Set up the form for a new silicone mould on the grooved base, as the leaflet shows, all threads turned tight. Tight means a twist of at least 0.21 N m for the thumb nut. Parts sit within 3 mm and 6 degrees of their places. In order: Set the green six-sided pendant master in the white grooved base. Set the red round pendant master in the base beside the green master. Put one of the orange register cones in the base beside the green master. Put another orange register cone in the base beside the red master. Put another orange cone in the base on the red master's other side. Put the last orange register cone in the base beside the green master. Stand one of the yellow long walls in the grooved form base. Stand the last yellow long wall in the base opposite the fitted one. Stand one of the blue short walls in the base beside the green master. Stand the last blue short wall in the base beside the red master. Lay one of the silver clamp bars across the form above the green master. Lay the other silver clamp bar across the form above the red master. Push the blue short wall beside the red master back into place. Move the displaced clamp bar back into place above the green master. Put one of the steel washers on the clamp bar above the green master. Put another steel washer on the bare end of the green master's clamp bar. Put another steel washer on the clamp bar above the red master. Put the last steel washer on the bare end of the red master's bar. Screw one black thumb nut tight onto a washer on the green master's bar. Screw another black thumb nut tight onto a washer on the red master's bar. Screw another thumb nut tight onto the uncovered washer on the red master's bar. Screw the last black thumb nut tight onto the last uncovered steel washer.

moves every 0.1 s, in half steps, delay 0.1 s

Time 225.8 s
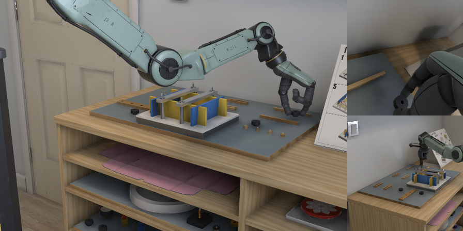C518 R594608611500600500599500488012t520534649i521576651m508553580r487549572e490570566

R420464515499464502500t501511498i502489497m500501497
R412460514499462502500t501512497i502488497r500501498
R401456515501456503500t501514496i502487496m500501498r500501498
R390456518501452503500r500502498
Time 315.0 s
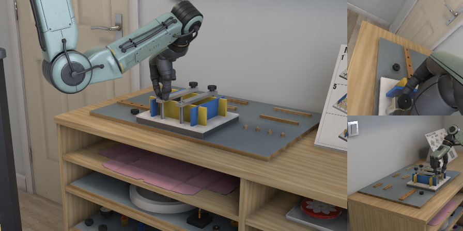C518 R494593598501600500457500590018t519531649i520584650m508553590r487549580e440561533

R512502508i501493499
R521500513i501493499
R529500509i500492499
R531500501i500491499
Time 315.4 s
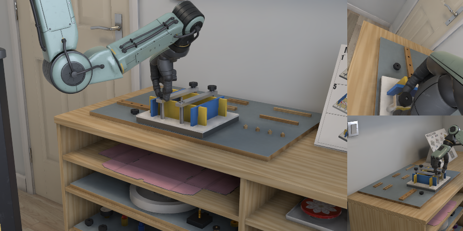C518 R496593599500600500456500590019t519531649i520586651m508552590r487549580e443561535

R517500512i500490498
R490500537i501489498
R477500539
R480500510i499501500
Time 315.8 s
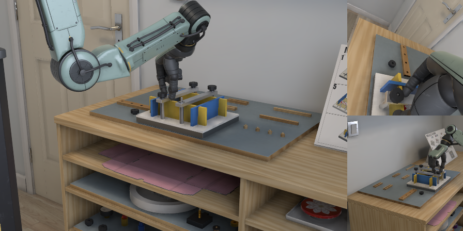C518 R497593604500600499456500590014t519531649i521577649m508552589r487549580e445561537

R483500488i499504501
R478500483i499505501
R473500487t505502500
R470500497t507504500
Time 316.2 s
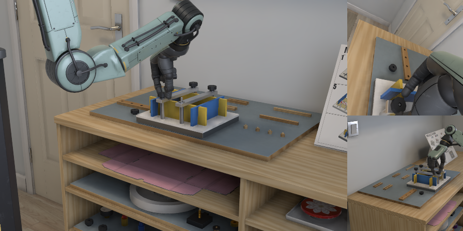C518 R494593602500600500457501590019t516528649i520580650m508553590r487549580e440561534

R487500500
R516500497t505507499
R529500494t502507499
R520500496t499505499
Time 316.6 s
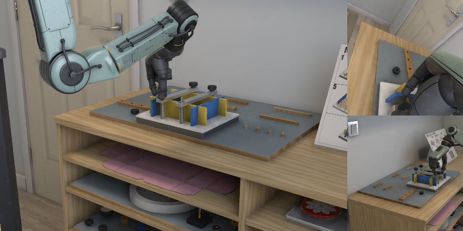C518 R493593601500600500457501590017t523530649i520581650m508553590r487549580e441561535

Rt498504499
Rt497499500
Rt497498500
Rt497497500
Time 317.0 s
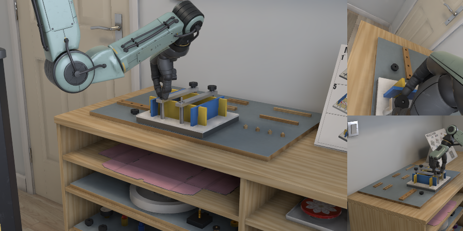C518 R495593601500600500457500590014t522534648i520581650m508553590r487549580e442561535

R500500500500504500500
R500500500500526500500t500499500
R500500500500546500500
R498500499500534500500
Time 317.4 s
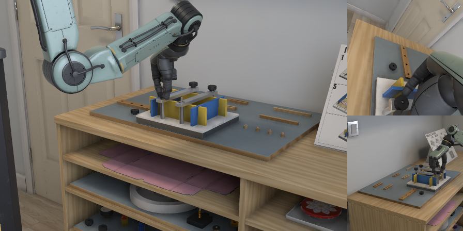C518 R495593601500600499469500595017t519531648i520581650m508553590r487549580e437562532

hold
hold
hold
hold
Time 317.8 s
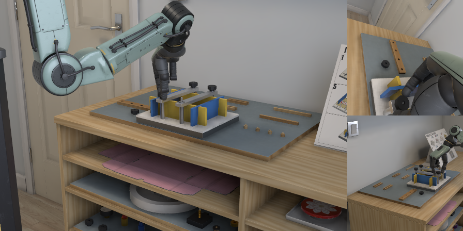C518 R495593601500600499479500598017t519531648i520581650m508553590r487549580e436562531

Rt500501500i500499500
Rt500504500i501495500
hold
Rt500504500i500495500
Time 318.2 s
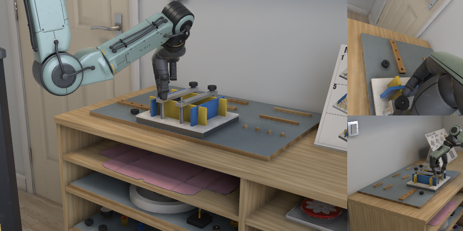C518 R495593601500600500479500598014t520533648i521578650m508552590r487549580e436562531

Rt500498500i500495500
Rt501507498i501492498m500500499r500500499
Rt502517495i503483494m500500496r500500496
Rt502526492i504477491
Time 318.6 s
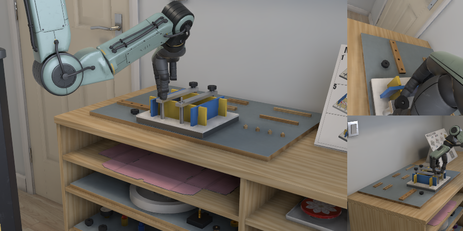C518 R495593601500600500479500598011t520534648i521574650m508553588r487549578e436562531

R501500498500504500500m500500496r500500496
R501498498500516500500m500500496r500500497
R500498500500528500500i504477492r500500497
R500500500501534498500t504524493m500500496r500501497
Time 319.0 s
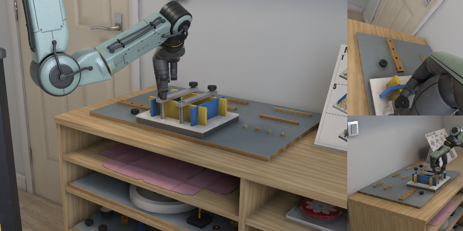C518 R495593601500600499490501600010t517535648i522574650m508553583r487549574e433562530

R503500499501536498500
R503498499500534500500m500500496r500501497
R500500500500534500500
R502500501501536498500t507524493i502477491m500500497r500501497
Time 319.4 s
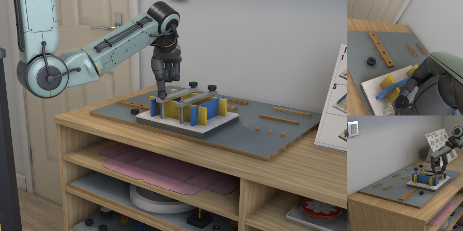C518 R495593601500600499517501599009t517535648i523574650m508553579r487550570e427562526

R501500498501536498500m500501497
R501500498500534500500
R500500500500534500500r500501499
R502500501501536498500
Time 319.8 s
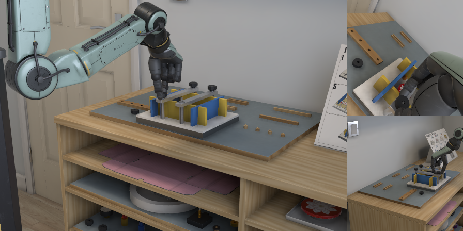C518 R495593601500600500542500591010t517535648i523574650m508554576r487551568e422562522

R501500498501536498500t509525492
R501500498500534500500
R501500498500534500500
R501500498500536500500
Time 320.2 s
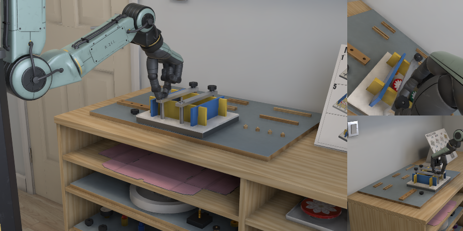C518 R495593601500600500562500578010t517535648i523574650m508554576r486551568e420561519

R501500498500536500500
R501500498501536498500t511525492
R501500498501534498500
R501500498500524500500
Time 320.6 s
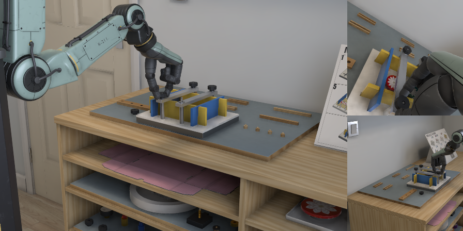C518 R495593601501600501582499557010t516535648i523574650m508554576r486551568e420561516

R501500498497512501500
R501500498498506499500
Rt513525492
hold
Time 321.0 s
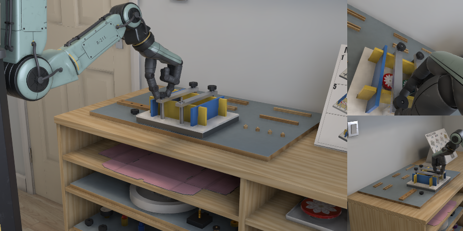C518 R495593600501600500586499552010t518535648i523574650m508554576r486551568e421561516

hold
R499498504t508519494i501483494
R499496504499496502500t503507499i500494499
R499496504501476503500t499500500i500501500
R499496504502454501500t500499500
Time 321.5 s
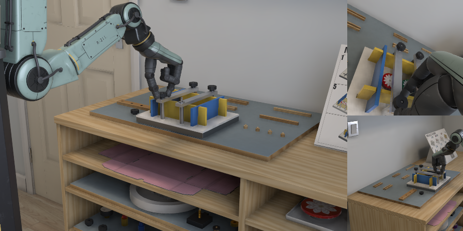C518 R495593600500600499583500555011t518534649i522575650m508554576r486551568e420561517

R497498503500444500500i501500500
R499498502500442500500t501499500i501500500
R500500500500440500500t500497500i500502500
R500500500500438500500i500503499
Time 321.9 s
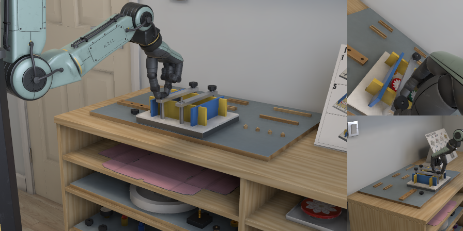C518 R495592601500600499553500585014t518532649i523577650m508554576r486551568e421561521

R499500502500438500500t500498500
R500504500499436502500t501500500i499502500m500499506r500498505
R500504500499446502500i498502500m500498509r500497508
R500502500499470502500m500498509r500497508
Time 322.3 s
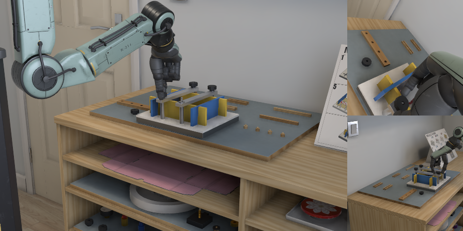C518 R495593601501600500507500600017t518530649i522580650m508553579r487550570e429562527

R500500500m500500507r500499506
Rm500501504r500500504
Rm500500503
Rt501503500i500499500m500501502r500500502
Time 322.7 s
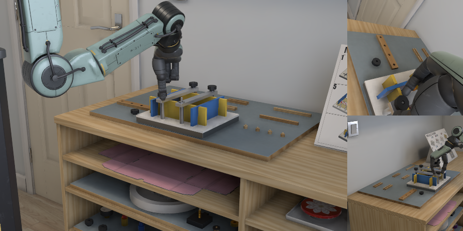C518 R495593601500600500499500600017t519531649i521581650m508552587r487548578e431562528

Rt501505500i500496500
Rm500501501
Rt500499500i500496500
Rt500499500i500496500
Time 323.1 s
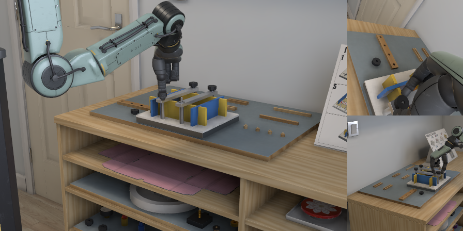C518 R495593601500600500499500600014t519533649i521579650m508553589r487548580e431562528

Rt500501500i499501500
Rt501510498i501493498m500500499r500500499
Rt502519495i503485495m500500496r500500496
Rt503527492i504477492
Rm500500496r500500496
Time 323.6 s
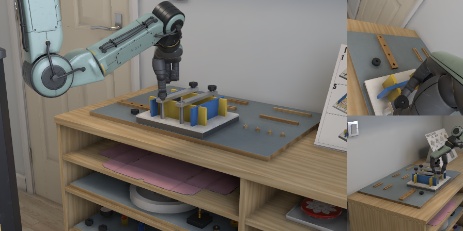C518 R495593601500600500500500600011t519534648i521576649m508553587r487548577e431562528

R500500500500506500500t503525492m500500496r500500497
R500500500500520500500i503478492m500500496r500500497
R500500500500530500500m500500496r500501497
R500498500501532498500m500500496r500501497
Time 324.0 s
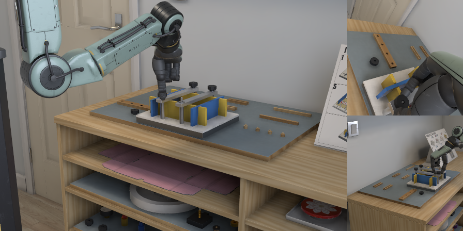C518 R495593601500600499510501600010t518535648i521576649m508553582r487548573e428562526

R499498502501534498500t505523493i504479493r500501497
R500500500500534500500t505517495i502486496m500500497r500501497
R500500500500530500500t506519494i502485495m500501497r500501497
R500500500501520498500t508521494i502482494r500501498
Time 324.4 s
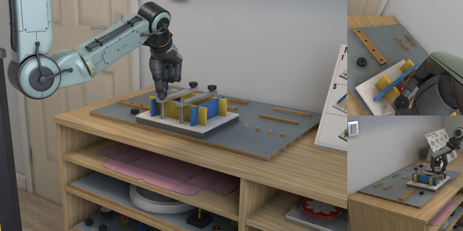C518 R495593601500600500534500594009t516536648i522575649m508553578r487550569e423562523

R500500500501508498500t509524493i503480493m500501498r500502498
Rt509525492i503479493
Rt510525492
Ri503480493
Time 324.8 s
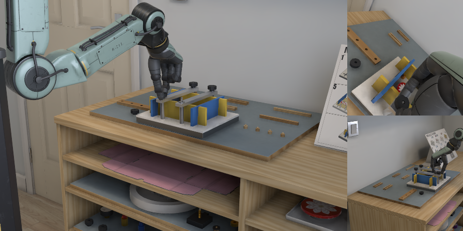C518 R495593601500600500540500592010t515536648i521574649m508554575r486552567e422562522

hold
R500500500500506500500
R500500500500516500500
R500498500500524500500t511525492
R500498500500526500500
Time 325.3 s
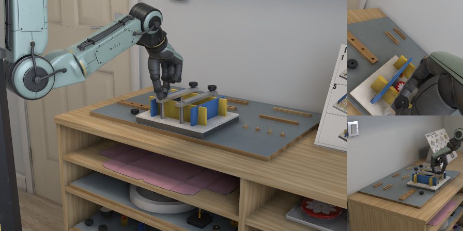C518 R495593601500600500547500588009t515536648i522574649m508554575r486552567e421561521

R502500501500524500500
R500500500500516500500
R500500500500510500500t513525492
hold
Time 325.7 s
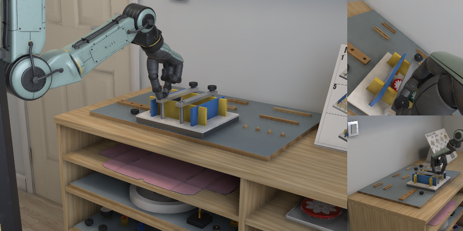C518 R495593601500600500560500580009t515536648i523574649m508554575r486552567e420561519

hold
Rt512521493i501483494
Rt505509498i500493498
Rt500499500i501500500
Ri500501500
Ri500501500
Rt501500500
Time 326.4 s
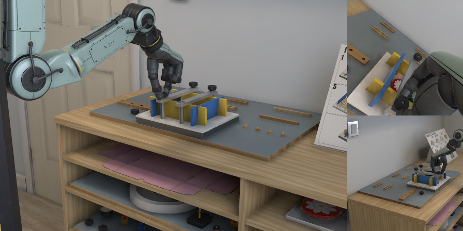C518 R495593601500600500560500580012t514534648i522576650m508554575r486552567e420561519

Rt501498500i500502500
Rt502493500i499507500m500499503r500499502
Rt504491500i498510500m500498508r500497507
Rt504495500i498507500m500498509r500497508
Rm500499509r500498508
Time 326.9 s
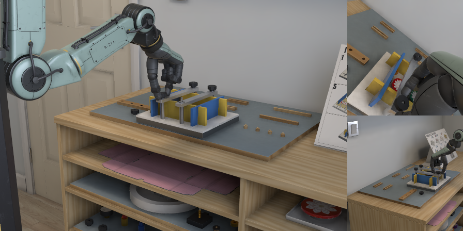C518 R495593601500600500560500580022t517527648i521584650m508552581r487550571e420561519

Rm500500506r500499506
R500498500t501501501m500501504
R500486500
R499474502m500500502r500500501
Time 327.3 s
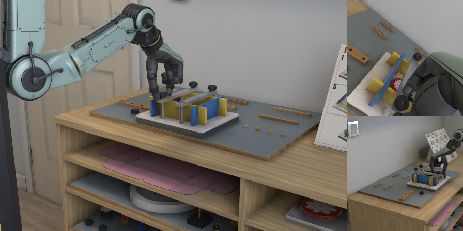C518 R495593601500600500560500580023t519527648i520586650m508552588r487548578e420561519

R484474518500492500500
R464484541500482500500
R447512563500472500500
R437542574500468500500
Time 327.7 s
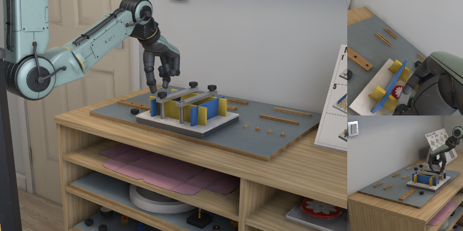C518 R490588607501600500553500585022t519527649i520586650m508552590r487548579e423562520

R435558574499466502500
R438562571501468503500
R451556556502476501500
R465546539502482501500
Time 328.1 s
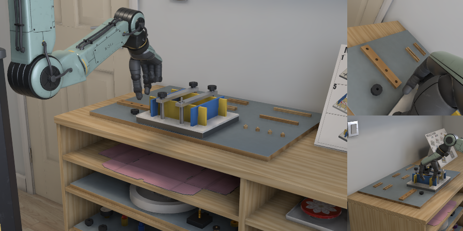C518 R476601623500600499531501595022t519527649i520586650m508552590r487548579e427562523

R481530521502490501500
R496518507
hold
R501502498
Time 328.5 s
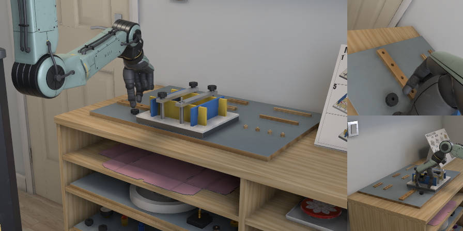C518 R473607627501600499525501597022t519527649i520586650m508552590r487548579e427562524

hold
hold
R495516517
R488530530501498503500
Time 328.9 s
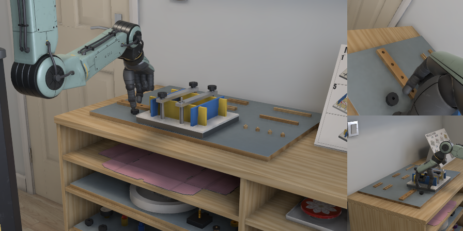C518 R473607627500600500525500597022t519527649i520586650m508552590r487548579e427562523

R491532522
R498526508
R500516500
R501508498
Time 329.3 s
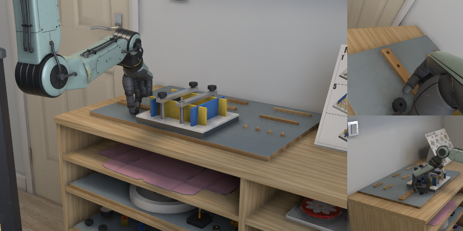C518 R471614632499600500524500597022t519527649i520586650m508552590r487548579e428562526

R501504498
R500502500
hold
hold
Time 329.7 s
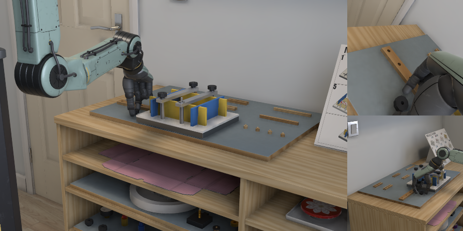C518 R471615631499600500524500597022t519527649i520586650m508552590r487548579e428562525

Rt500503500
Rt500506500i499497501
hold
Rt500505500i500496500
Rt500505500i501494500
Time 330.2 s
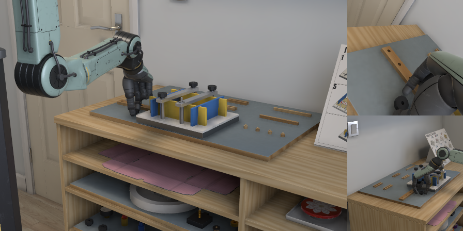C518 R471615631499600500524500597017t519532649i520584650m508552590r487548579e428562525

Rt500505500i501493500
Rt500505500
Rt500502499i500497499
Rt501507498i501493498m500500498r500500499
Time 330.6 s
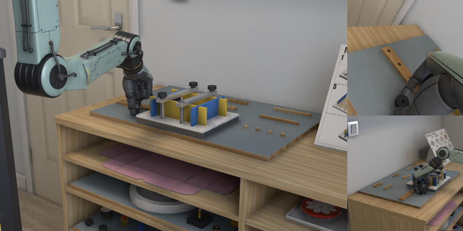C518 R471615631499600500524500597010t519536649i520579651m508552590r487548579e428562525

Rt501512496i502488496m500499496r500500496
R500498500t501513496i502487496
R501482498t501513496m500500496r500500496
R503464497m500500496r500500497
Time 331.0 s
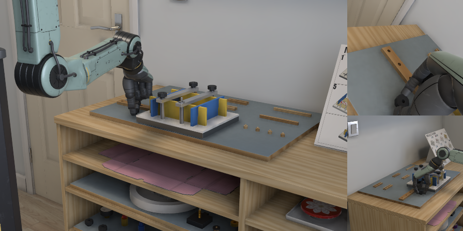C518 R471614631499600500524500597008t520537648i521577650m508551586r487548576e428562525

R512442489m500500496r500500497
R522422476m500500496r500501497
R539416458
R555420444i502487497m500500496r500501497
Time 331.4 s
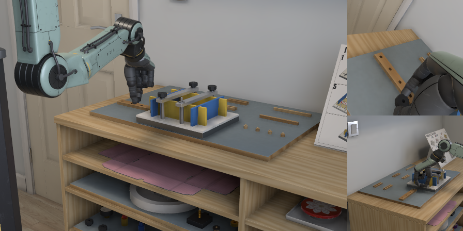C518 R474602629500600501524500597008t520538648i521578650m508552582r487548572e428562525

R565432433
R572446424m500501497r500501497
R577460422
R578470420
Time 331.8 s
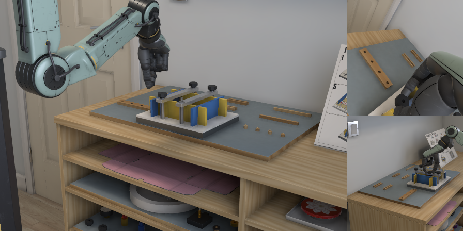C518 R489586612499600501524499597008t520538648i521578650m509552577r487550569e429562527

R578482420m500502498r500502499
R577494422
R562512438
R539528458
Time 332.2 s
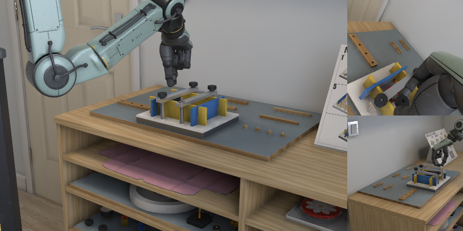C518 R506583594499600501524499597009t520538648i521578650m509554575r487552567e434562530

R519524479
R506514494
R500506500
hold
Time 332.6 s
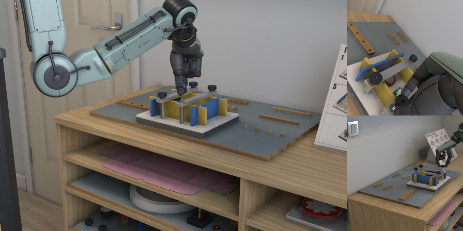C518 R509587590499600500524500597009t520538648i521578650m509555575r487552567e434562529

hold
R501504496
R500508494
R499508496
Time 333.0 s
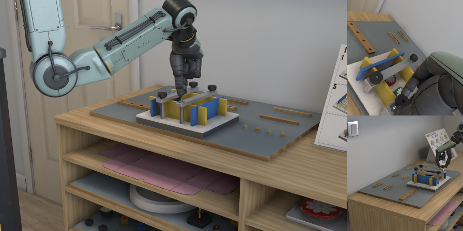C518 R509588590499600500524500597009t520538648i521578650m509555575r487552567e433562529

R500508500
R500510500
R500512500
R500512500
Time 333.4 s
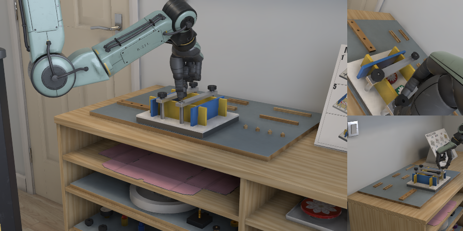C518 R509590589499600500524500597009t520538648i521578650m509555575r487552567e432562529

R500510500
hold
hold
Rt499509498i501490498
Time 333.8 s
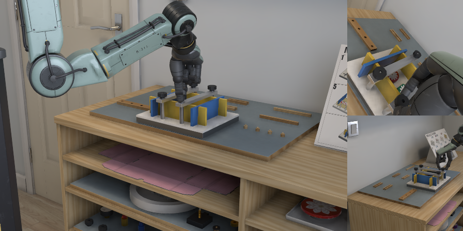C518 R509591589499600500524500597011t520536648i521578650m509555575r487552567e432562529

Rt500503499i501497499
Rt500499500i500501500
hold
Ri500501500
Rt500499500i500501500
Rt500497500i500503500
Ri499503500
Rt500497500i500501500m500500501r500499501
R500500500m500499506r500498506
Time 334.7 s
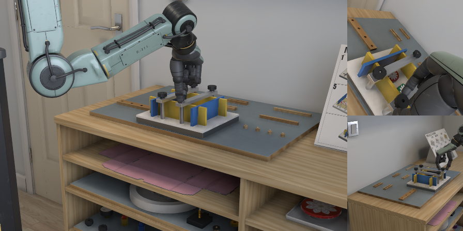C518 R510592589499600500524500597016t520533648i520582650m509555575r487552567e432562529

R497500497501498498500i500499500m500499507r500497508
R482500484501486498500t499499500m499500507r500497508
R473500473498476499500m499501505r500499506
R488500484498482499500m500500503
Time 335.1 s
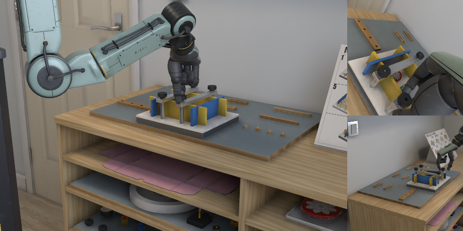C518 R507592587501600500517499599019t520532648i520587651m508554583r487548576e431562528

R508502501i501491498m500500503
R520502502i501488498
R527500496i501488498m500500502
R528500486i501488498m500499502
